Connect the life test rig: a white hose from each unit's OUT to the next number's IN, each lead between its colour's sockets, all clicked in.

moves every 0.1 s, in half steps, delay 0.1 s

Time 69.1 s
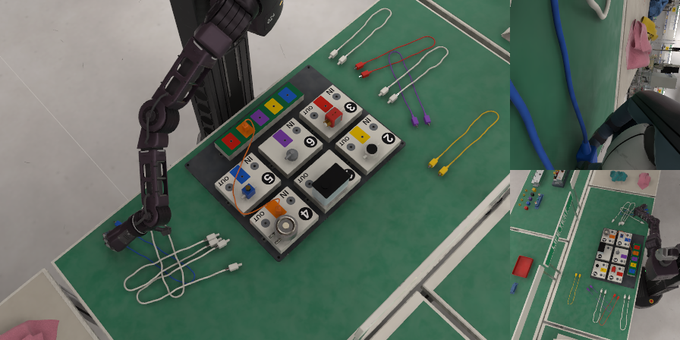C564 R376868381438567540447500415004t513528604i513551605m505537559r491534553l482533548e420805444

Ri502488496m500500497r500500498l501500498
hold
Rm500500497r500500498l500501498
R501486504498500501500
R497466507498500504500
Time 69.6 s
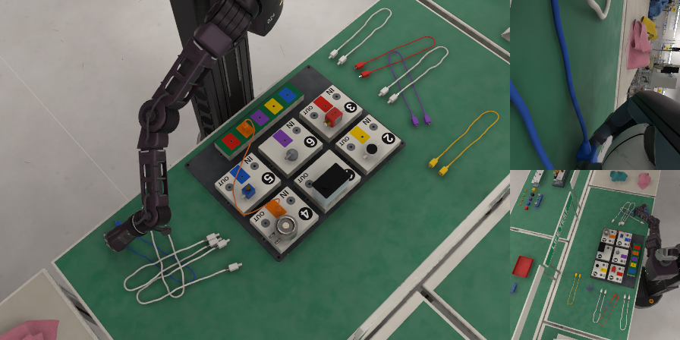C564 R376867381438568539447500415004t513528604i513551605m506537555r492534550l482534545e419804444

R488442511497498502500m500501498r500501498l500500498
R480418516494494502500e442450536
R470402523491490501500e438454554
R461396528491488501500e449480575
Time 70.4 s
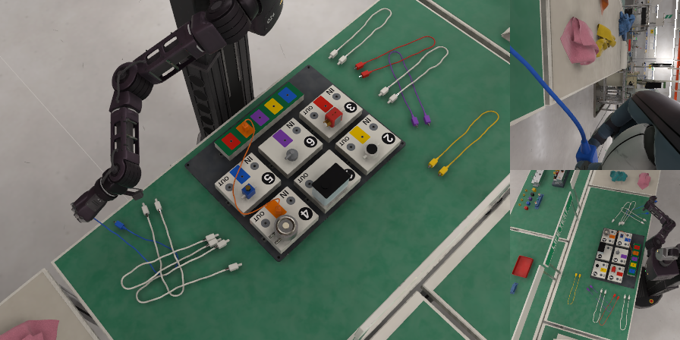C564 R362831390433571523459490409004t513528604i513551605m506538553r492535547l482535543e402797467

R437402542494482502500e504524541
R437408542496482501500e506520523
R440416540496484501500e506512508
R449430535497488502500e502502499
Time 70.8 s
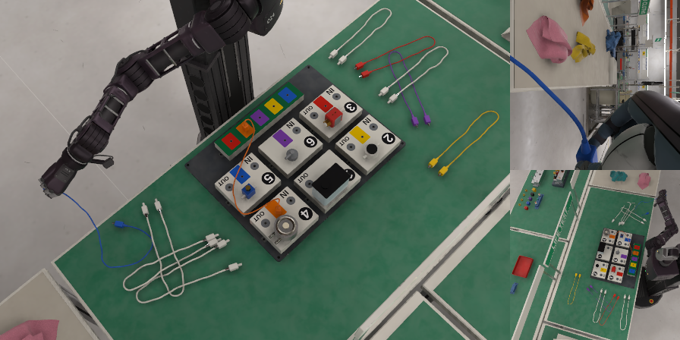C564 R346809399431572509473486405004t513528604i513551605m506538553r492536547l481535543e402801477

R465452526498492501500e499498496
R486476512e499498496
R499492503e501500497
hold
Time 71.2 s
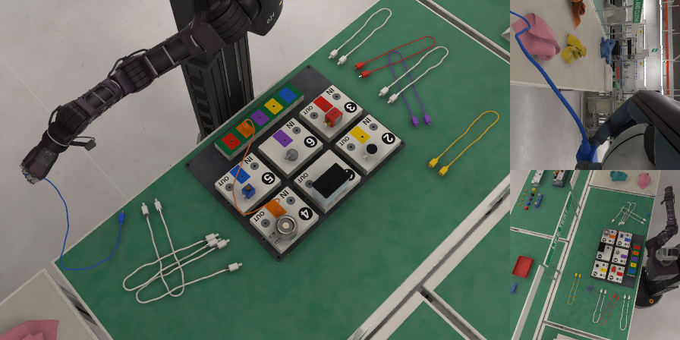C564 R341802402431572506476486404004t513528604i513551605m506538553r492536547l481535543e401801476

hold
R503500501
hold
hold
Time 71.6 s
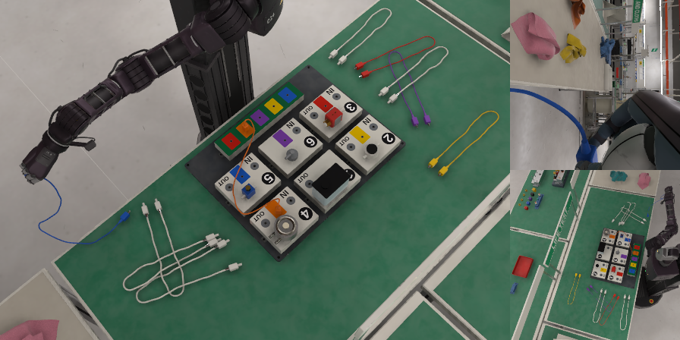C564 R341803402431572507476486404004t513528604i513551605m506538553r492536547l481535543e401801476

hold
hold
hold
hold
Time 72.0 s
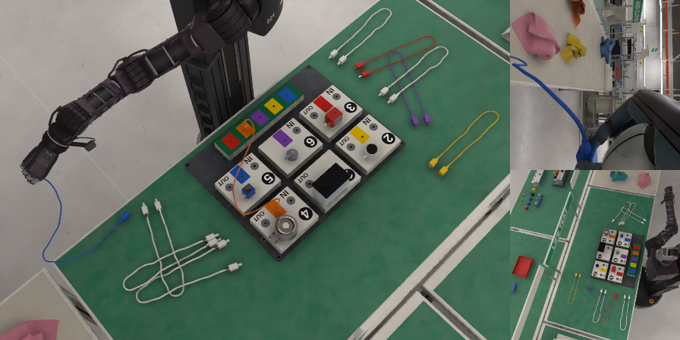C564 R341803402431572507476486404004t513528604i513551605m506538553r492536547l481535543e402801476

hold
hold
hold
hold
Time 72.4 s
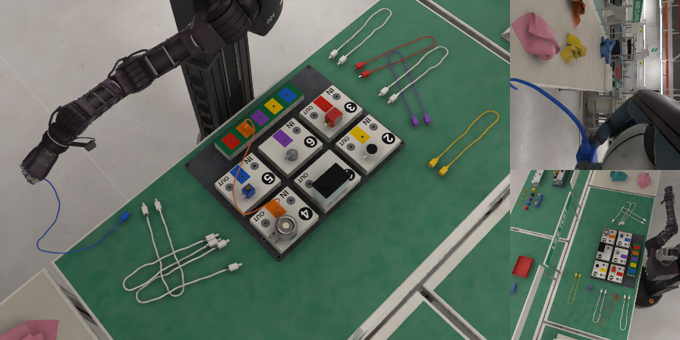C564 R341803402431572507476486404004t513528604i513551605m506538553r492536547l481535543e402801476

hold
hold
hold
hold
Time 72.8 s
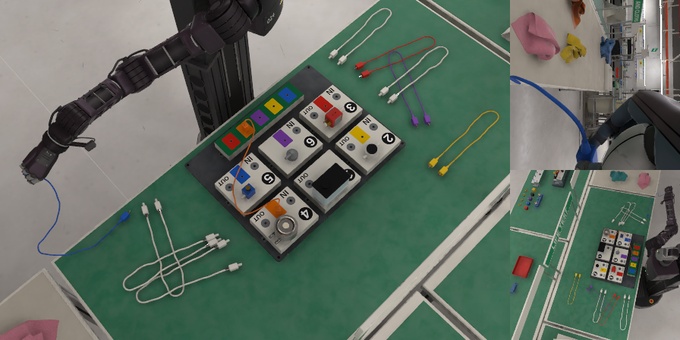C564 R341803402431572507476486404004t513528604i513551605m506538553r492536547l481535543e402801476

hold
R517486489499500503500
R532472476498500504500
R550460459496500505500
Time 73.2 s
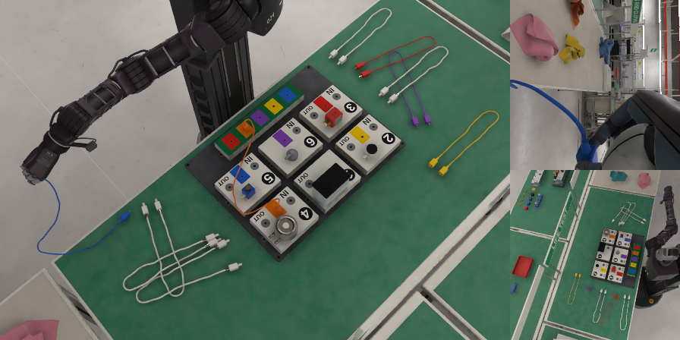C564 R344800399430571506476485404004t513528604i513551605m506538553r492536547l481535543e402800475

R562454446494500506500
R575456433494500506500
R587464422496498505500t502510497r500501500
R593476416495500503500
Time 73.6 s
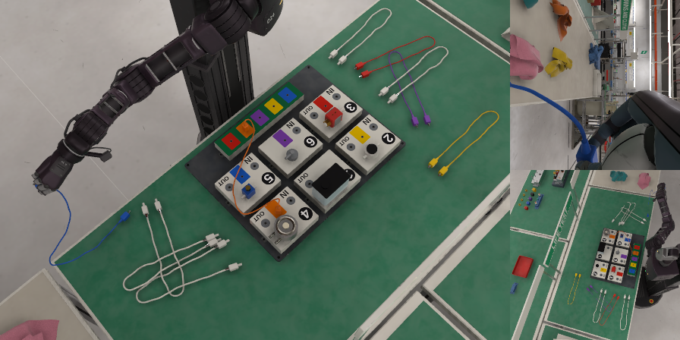C564 R357792387427569503477481405004t513528604i513551605m506538553r492536547l481535543e403799467

R594486415496500501500
R594492415494496499500e515468439
R595494419493490497500e503452454
R596500431494480494500e516482460
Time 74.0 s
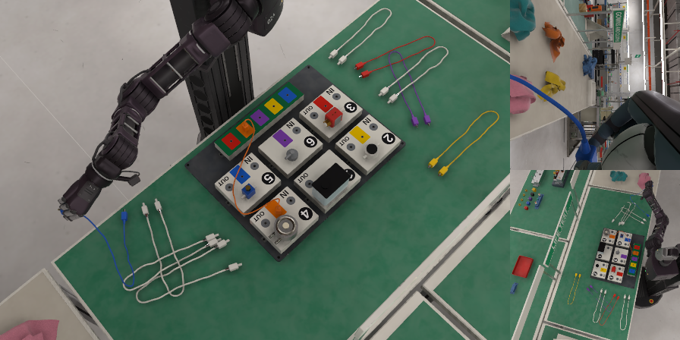C564 R377790369427568500479477405004t514528604i513551605m506538553r492536547l481535543e407795453

R598502441494468487500
R597502461495458482500
R597502483494454477500e503514505
R597500507495456472500e494510516
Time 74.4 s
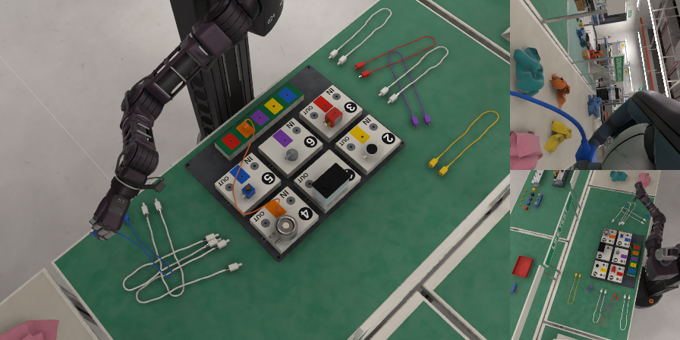C564 R398790358437575480500474403004t514528604i513551605m506538553r492536547l481535543e411794446

R602500523499456467500e495514518
R605500538504456466500e495514521
R604502551504460463500e482502534
R601498564508464461500e474492540
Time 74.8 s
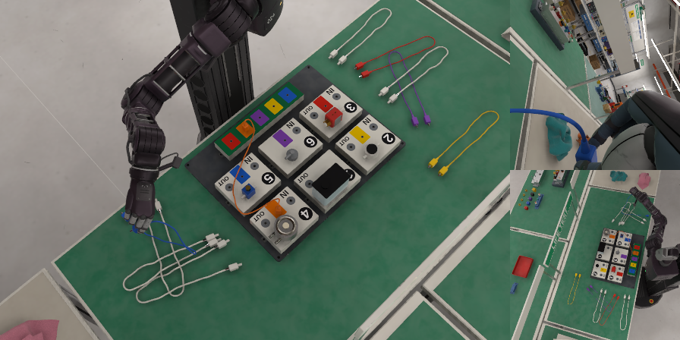C564 R423791364469588464526471408004t514528604i513551605m506538553r492536547l481535543e408796452

R597492577509466460500e475492538
R592492583512468461500e476492540
R588494588514472459500e482498541
R581498592516474460500e480500549
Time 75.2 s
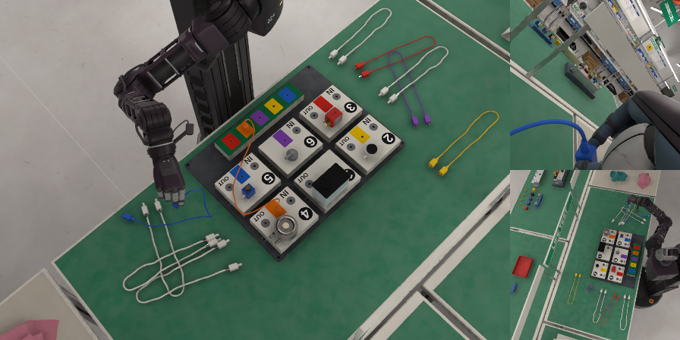C564 R441790379498594467537470412004t514528604i513551605m506538553r492536547l481535543e404795458

R578502597518476459500e486508551
R570516600523478458500
R564534595526480460500
R556560587531482464500
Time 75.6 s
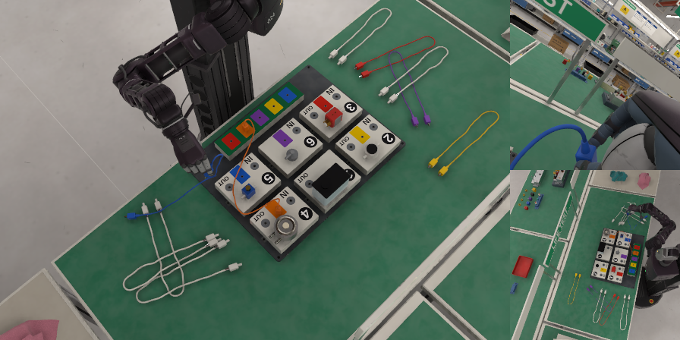C564 R459794402534593486543471415004t514528604i513551605m506538553r492536547l481535543e402800471

R545582578534486468500t500511497
R538596571538490470500
R534604561538492474500e520536569
R527610551535494481500e514520563
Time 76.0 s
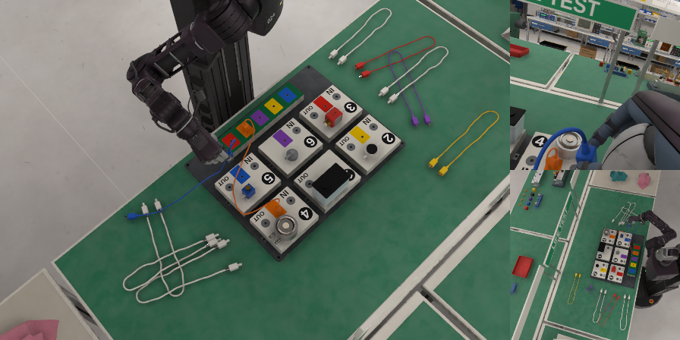C564 R468813418553584513545485412004t513527604i513551605m506538553r492536547l481535543e407811486

R520614540530498484500e520522551
R510618522523500492500e530532533
R504620507518500498500
R503608501513498501500
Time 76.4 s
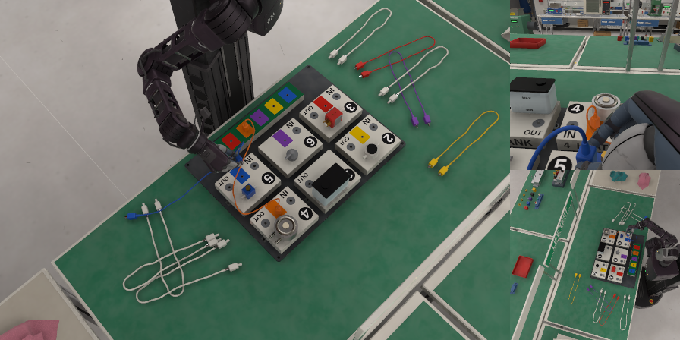C564 R470839424559575528546498411004t513527604i513551605m506538553r492536547l481535543e413818494

R503586501507500503500
R503550501504500502500
R503516501501500502500
hold
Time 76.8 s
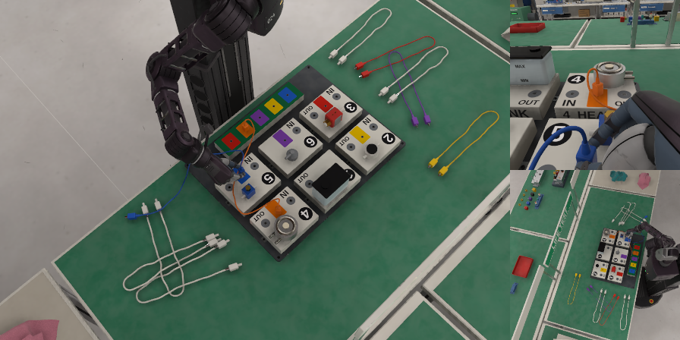C564 R470851424559574532546501411004t513527604i513551605m506538553r492536547l481535543e416821495

hold
hold
R500498500
hold
hold
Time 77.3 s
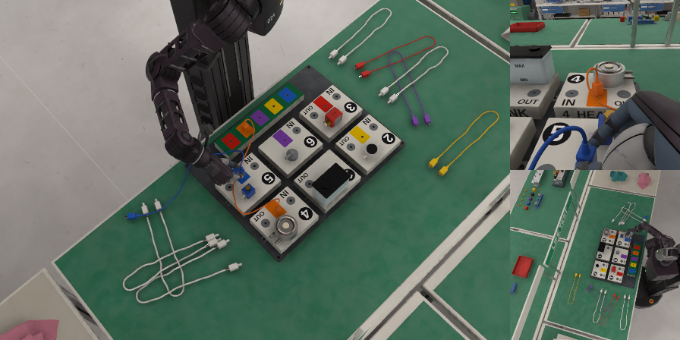C564 R470850424559575531546501411004t513527604i513551605m506538553r492536547l481535543e416821495

hold
R502504499502500499500
R502508499502500496500
R503512501
R503514501
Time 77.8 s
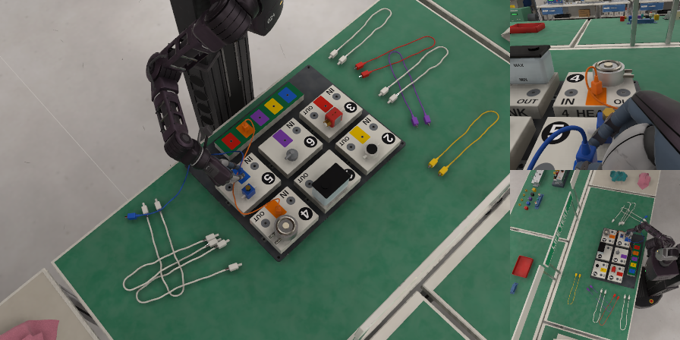C564 R470852424560573532546501411004t513527604i513551605m506538553r492536547l481535543e416821494

R503512501
R503508501
R501508502
R501508502
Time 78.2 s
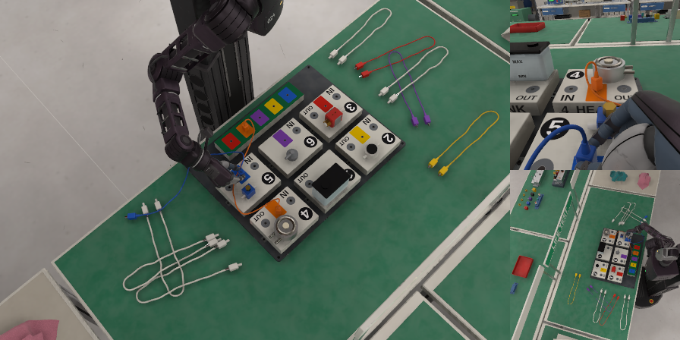C564 R470854424560573532546501411004t513527604i513551605m506538553r492536547l481535543e417822494

hold
R503506501
hold
hold
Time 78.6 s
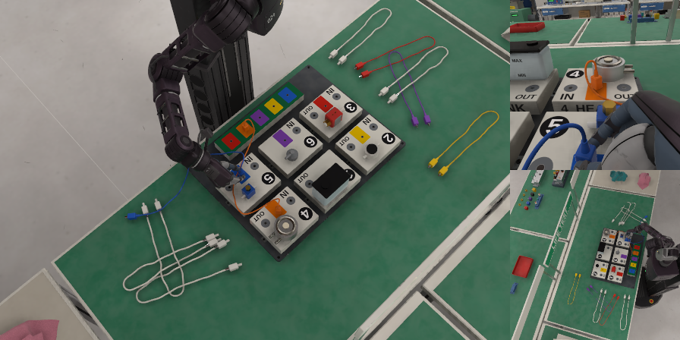C564 R470854424560573532546501411004t514527604i514551605m506538553r492536547l481535543e417822494

Rt501513496i502486495
Rt501518493i503482492
R502510503t501519493i503481492
R502514503t501520493i503480492
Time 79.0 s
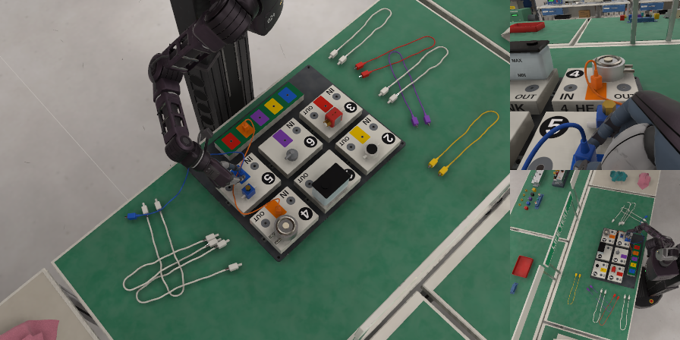C564 R470855424560573532546501411004t515528604i514550605m506538553r492536547l481535543e417822494

R502518503
R502520503i503481492
R501524504t498519493
R501524504
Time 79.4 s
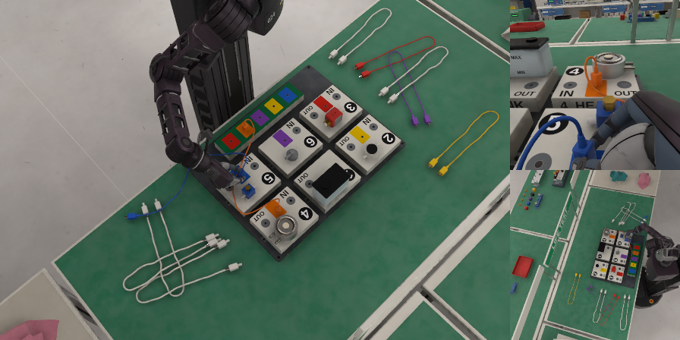C564 R470856424560573532546500411003t517529604i513551605m506538553r492536547l481535543e418822494

hold
Rt495518493i504479491
hold
hold
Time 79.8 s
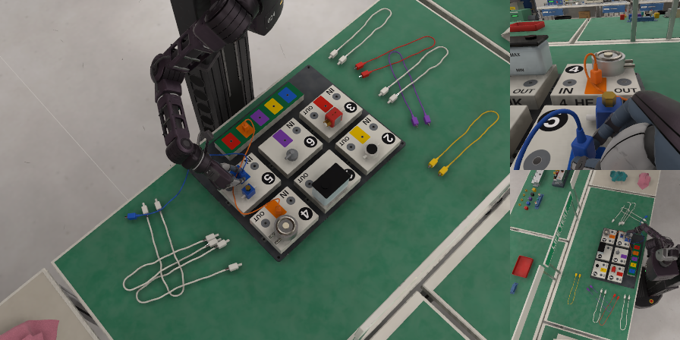C564 R470858424561573532546500411003t518529604i513551605m506538553r492536547l481535543e418823495

R498512504
R493510504t493518493
R494514506
R499518506
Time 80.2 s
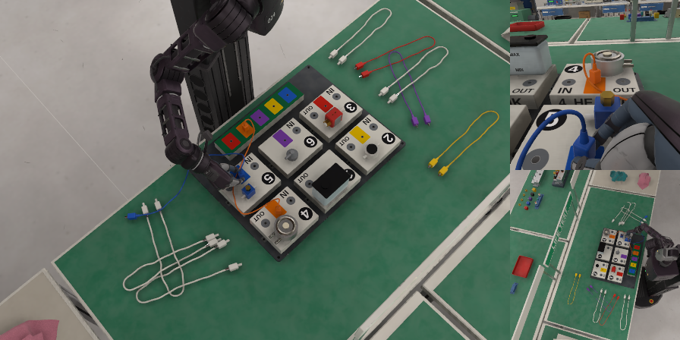C564 R469858424561573532546500411003t517529604i513551605m506538553r492536547l481535543e418823495

hold
Rt499519492i504480492
hold
hold
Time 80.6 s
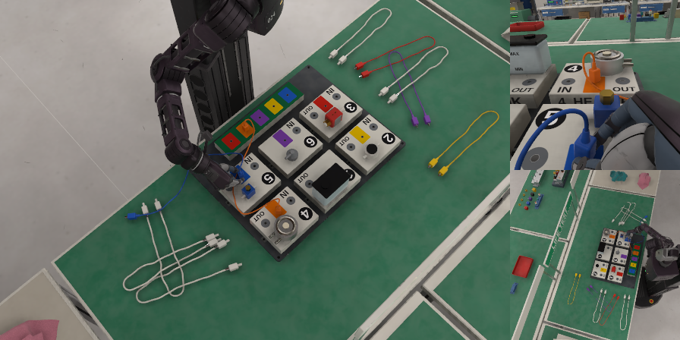C564 R469858424561573531546500411003t518529604i513551605m506538553r492536547l481535543e418823495

R502506503t498509497i502489497
R503498501t499500500i499500500
R503498501t499498500i499502500
R503496501t499497500i499503500
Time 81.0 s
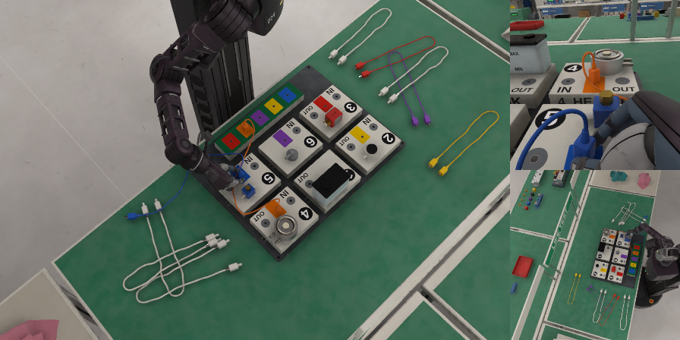C564 R469858423560573532546501411005t518527604i513553606m506538553r492536547l481535543e418823494

R503474501
R503452498
R504464499t499498500m500499502r500499502l500499502
Rt497498500m500498504l501498503
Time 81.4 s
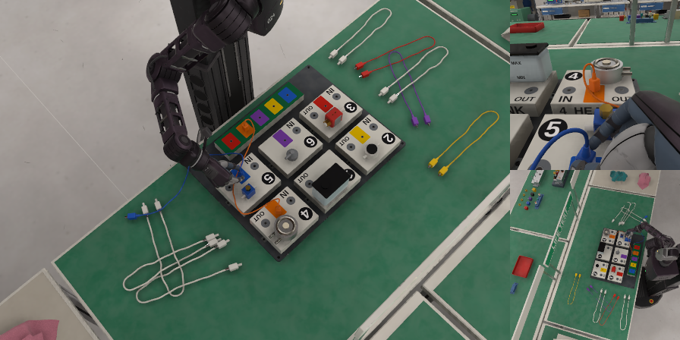C564 R469851423560574532546501411008t517525604i512555606m506538553r492536547l481535543e416821494

R503498501m500499506r500498505l501498505
Rt497499501r500499503l500500503
Rt498504500i501494500m500501506r500499506l500500504
hold
